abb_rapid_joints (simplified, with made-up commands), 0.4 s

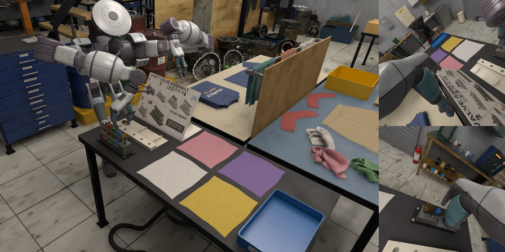R joints 154 31 -119 98 89 -104 141, 776 -200 169, 0 0 -100, 11 -99 0, 24, tips 22 27 153, 22 89 154, 9 54 93. L joints 138 57 -68 124 80 -98 64, 637 193 343, 0 0 -100, -100 0 0, 119, tips 22 14 152, 30 -130 154, 6 -130 154. Torso joints 285. Base. Camera 1962 -606 941, -69 48 -53, 54 84 5
T_ROB_R: MoveAbsJ [153.7,31.0,-118.8,97.6,89.4,-103.9,141.3], v10, fine, tool0;
T_ROB_R: g_MoveTo 23.6;
T_ROB_R: Set_thumb [21.6,27.3,153.1];
T_ROB_R: Set_index [22.3,88.6,154.4];
T_ROB_R: Set_middle [8.9,54.0,92.9];
T_ROB_L: MoveAbsJ [137.9,56.7,-67.5,124.4,79.5,-98.4,64.3], v10, fine, tool0;
T_ROB_L: g_MoveTo 119.0;
T_ROB_L: Set_thumb [21.5,13.7,151.9];
T_ROB_L: Set_index [29.9,-129.6,153.6];
T_ROB_L: Set_middle [5.8,-130.1,154.5];
Set_torso [284.9];
Set_base [0.0,0.0,0.0];

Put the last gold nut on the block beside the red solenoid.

T_ROB_R: MoveAbsJ [156.2,35.4,-118.7,109.0,83.1,-98.6,133.0], v150, fine, tool0;
T_ROB_R: g_MoveTo 23.7;
T_ROB_R: Set_thumb [21.1,27.4,153.1];
T_ROB_R: Set_index [22.2,88.4,154.4];
T_ROB_R: Set_middle [8.8,54.0,93.1];
T_ROB_L: MoveAbsJ [137.8,56.7,-67.6,124.5,79.4,-98.4,64.3], v10, fine, tool0;
Set_base [0.1,0.1,0.0];
